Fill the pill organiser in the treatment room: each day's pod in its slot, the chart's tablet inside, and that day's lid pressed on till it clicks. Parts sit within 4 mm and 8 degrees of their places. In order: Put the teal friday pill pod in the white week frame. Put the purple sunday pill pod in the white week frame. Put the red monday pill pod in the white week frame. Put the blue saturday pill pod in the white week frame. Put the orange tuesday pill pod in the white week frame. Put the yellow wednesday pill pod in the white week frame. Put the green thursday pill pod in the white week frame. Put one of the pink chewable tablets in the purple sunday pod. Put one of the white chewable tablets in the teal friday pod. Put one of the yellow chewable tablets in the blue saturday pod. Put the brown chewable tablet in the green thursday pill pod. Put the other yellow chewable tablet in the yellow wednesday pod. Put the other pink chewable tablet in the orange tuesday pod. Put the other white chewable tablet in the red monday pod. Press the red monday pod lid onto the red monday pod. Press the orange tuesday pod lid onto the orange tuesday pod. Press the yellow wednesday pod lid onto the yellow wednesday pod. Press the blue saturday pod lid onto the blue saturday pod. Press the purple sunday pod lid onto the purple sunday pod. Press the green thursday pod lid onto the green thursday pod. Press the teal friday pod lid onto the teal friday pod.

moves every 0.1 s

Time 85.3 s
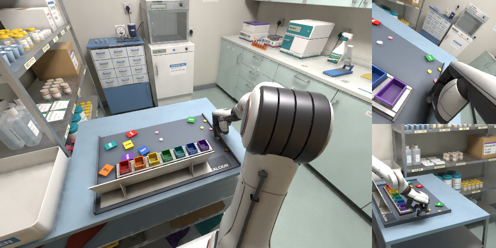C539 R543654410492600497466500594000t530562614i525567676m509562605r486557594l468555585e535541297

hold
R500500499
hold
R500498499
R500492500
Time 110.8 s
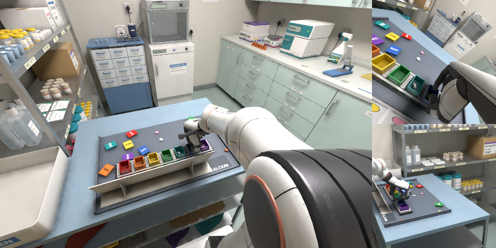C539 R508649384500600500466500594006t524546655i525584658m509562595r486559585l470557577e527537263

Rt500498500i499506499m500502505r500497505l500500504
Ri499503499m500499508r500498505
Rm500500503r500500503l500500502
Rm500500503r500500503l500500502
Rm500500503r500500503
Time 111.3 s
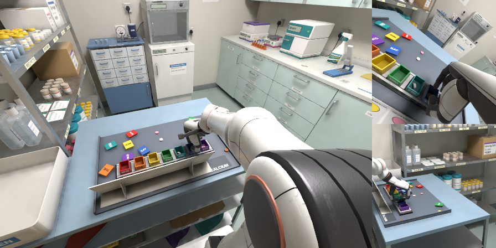C539 R508649384500600500466500594011t524544655i525590657m509562602r486557592l469557582e527537263

Rm500500503r500500502l501500502
Rl501499501
Rm500500501l501499501
Rl500499501
R502494500
R504484500
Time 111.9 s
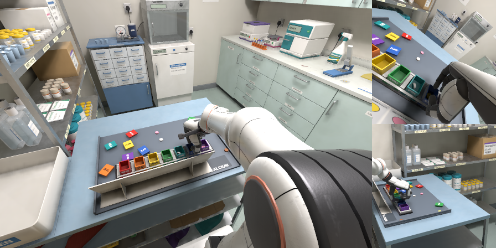C539 R508648384500600500466500594011t524544655i525590657m509562605r486557594l469556584e527537263

R512478500
R525480500
R537488499
R545498499
R549507499
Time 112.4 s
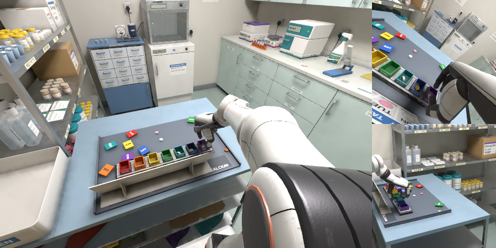C539 R523640384500600500466500594011t524544655i525590657m509562605r486557594l469556584e525537260

R550512499
R549514499
R546515499
R539516499
R527516500
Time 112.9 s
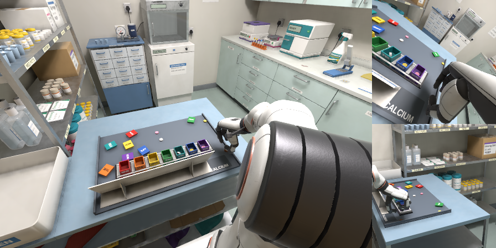C539 R547647383499600500466500594011t524544655i525590657m509562605r486557594l469556584e526537270

R515512500
R505505499
R500501499
hold
hold
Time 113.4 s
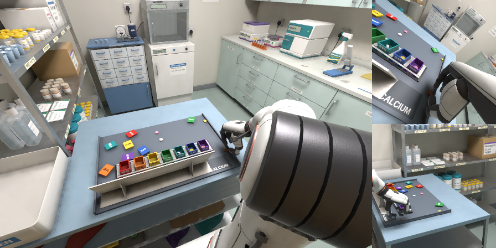C539 R552651383500600500466500594011t524544655i525590657m509562605r486557594l469556584e528537273

R498507505
R496514510
R496518508
R499515502
R500509499
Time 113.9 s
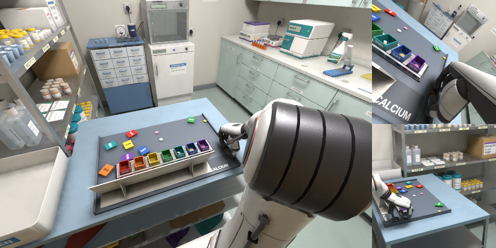C539 R551658386500600499466501594011t524544655i525590657m509562605r486557594l469556584e530537279

hold
hold
Rt500503500i500497500
Rt500505500i501495500
Ri501495500
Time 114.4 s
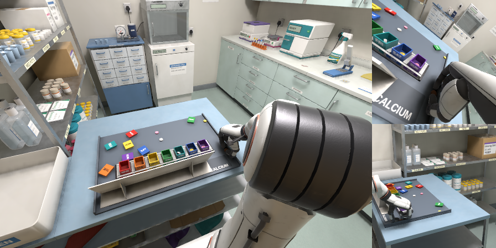C539 R551659386500600499466500594006t524547655i525587657m509562605r486557594l469556584e531537279

Rt500503500i501494500
Rt500502500i500495500
Rt500503500i500495500
Rt500499499i500498499l501500500
Rt501501498i501497498m500500497r500501497l501500497
Rm500499495r500500496l501501496
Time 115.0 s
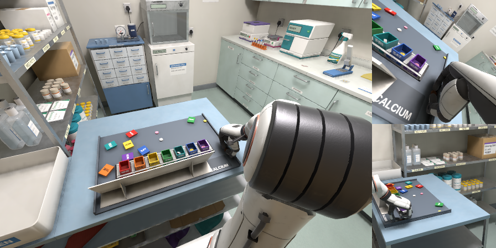C539 R551659386500600500466500594003t524548655i526582657m509562605r486557593l470556584e530537279

Rt500504499i500497499r500500496
Ri500497499m500500495r500500496l500501497
Rl500501497
Rm500501497r500501497
R500498500r499502498
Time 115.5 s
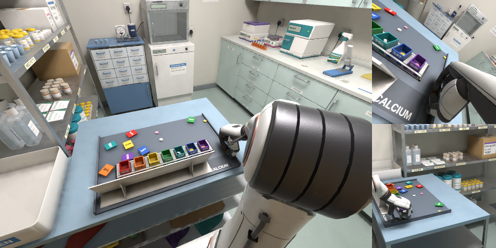C539 R551659386500600500466500594003t524548655i525582657m509562598r486557587l470557578e530537279

R499492500
R498483499
R493471498
R485463497
R473463495
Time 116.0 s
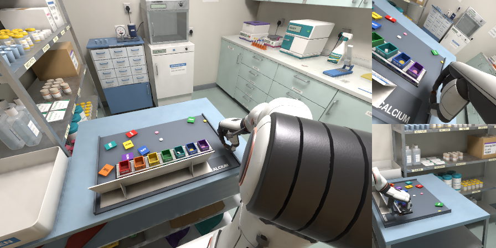C539 R548647385500600500466500594003t524548655i525582657m509562597r486559586l469558578e527537271

R462470493
R454480492
R451490491
R450498490m500500499
R449503490t501504498i501496498r500500499l501500499
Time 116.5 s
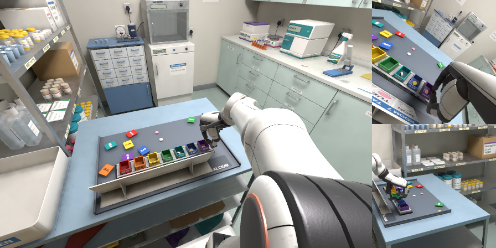C539 R523638381501600500467501594003t524548655i525582657m509562597r486559586l469558578e524538256

R449506491m500500498r500501498
R449508491
R449508491t500504498l500500499
R450509490
R452509491
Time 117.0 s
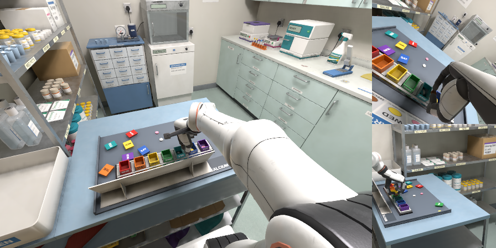C539 R496642377501600500466501594003t524548655i526582657m509562595r486559584l469558576e530538254

R454510492
R465512493
R476513495
R488509497
R497503499
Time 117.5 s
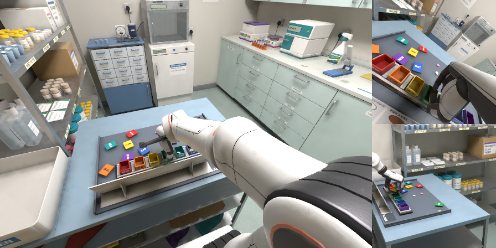C539 R479648374501600500466501594003t524548655i526582657m509562595r486559584l469558576e531537259

hold
R501500500t500503499i500497499
Rm500500501r500499501l501500501
R501502500
R502504500i500498499r500500501
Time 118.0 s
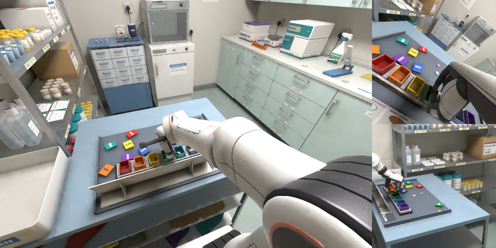C539 R479648374500600500466500594003t524548655i525582657m509562595r486559585l469558577e531537259

Rt500501500i500499500r500501500l500500499
Rt500499500i500501500m500500499r500501499
Rt500498500
Rt500497500i500503500
Rt500495500i499507500m500500503r500499503l500500502
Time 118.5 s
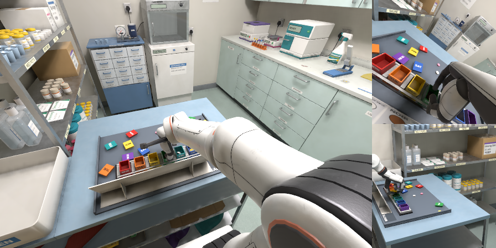C539 R479649374500600500466500594005t524546655i525584657m510562595r486560584l469557576e531537260

Rt500497499i499506499m499500507r500497505l500500504
Rm499500508r500497505l500500504
Rm500500503r500498504
Rm500500503r500500503l500500502
Rm500500503r500500503l501500502
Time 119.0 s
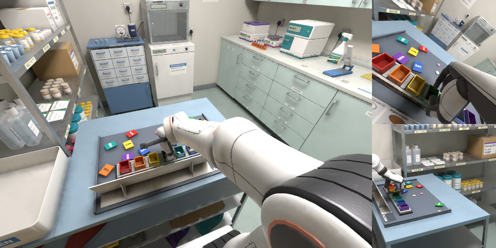C539 R479649374500600500466500594011t524543654i525590657m509562602r486556591l469557581e531537260

hold
Rr500501502l501499502
hold
Rm500500501
R501499501l500499501
R505494506
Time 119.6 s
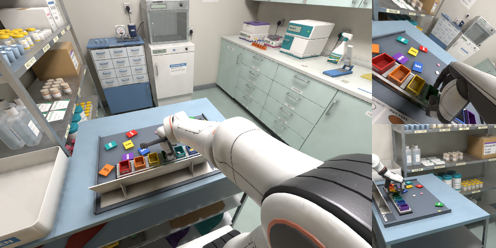C539 R479649374500600500466500594011t524543654i525590657m509561605r486557594l469556584e531537260

R510489513
R518491523l501500501
R526496533
R530501538
R531503540
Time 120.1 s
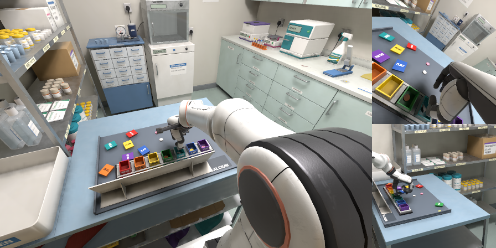C539 R491646390500600499466501594011t524543654i525590657m509561605r486557594l470556585e527537268

R532504541
R532503540
R532503539
R532504540
R531504540
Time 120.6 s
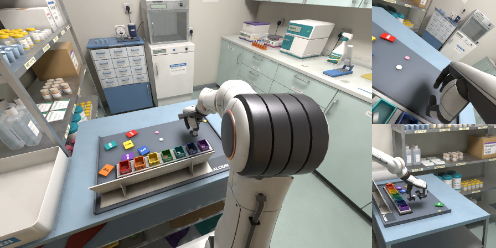C539 R509648412500600498466501594011t524543654i525590657m509561605r486557594l470556585e526539288

R531503539
R531503540
R530503539
R529503537
R528503535
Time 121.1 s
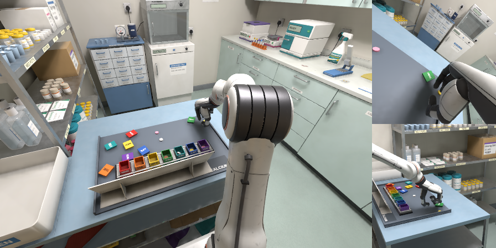C539 R525651434500600498466501594011t524543654i525590657m509561605r486557594l470556585e530546308

R523502529
R517501521
R508500510
R502499502
hold
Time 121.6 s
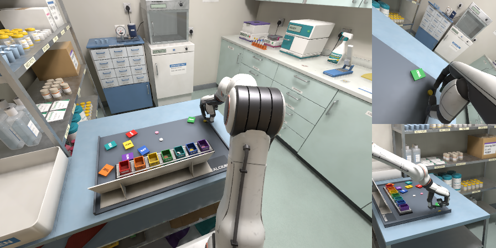C539 R532651441500600499466501594011t524543654i525590657m509561605r486557594l470556585e534550317

hold
hold
hold
R499498499
hold
hold
